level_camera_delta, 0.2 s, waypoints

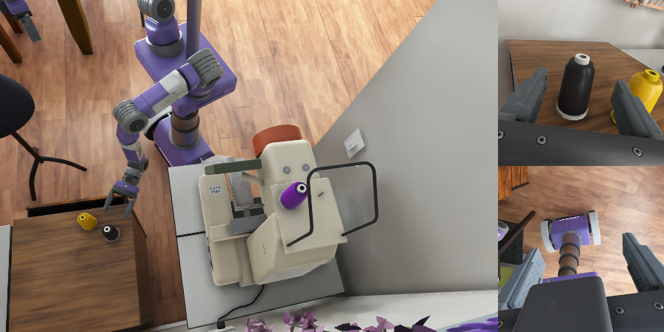R -548 942 826, 0 100 0, -59 0 81, 94. L -290 1411 348, -29 8 -95, -96 0 29, 76. Camera 1513, 17 91 38, 98 -18 0

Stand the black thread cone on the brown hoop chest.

done
